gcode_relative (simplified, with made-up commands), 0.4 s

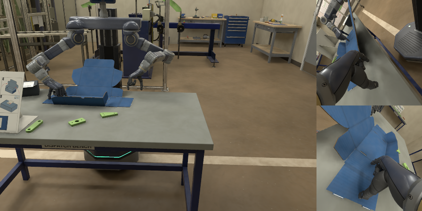R 500 -220 13, 0 0 -100, 4 100 0, 72, tips 15 -12 122, 15 106 124, 6 44 75, -9 41 66, -21 39 59. L 360 256 44, 17 2 -98, 3 100 2, 51, tips 15 -2 125, 15 -91 126, 6 -44 74, -10 -40 66, -22 -39 60. Base. Camera 1939 433 601, -92 -1 -40, -2 100 2

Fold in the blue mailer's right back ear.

T1 G91 G1 X0.0 Y0.0 Z0.0 A0.0 B0.0 C0.0 S69.7
T2 G91 G1 X4.0 Y-32.7 Z0.6 A0.0 B0.0 C-0.5 S50.9
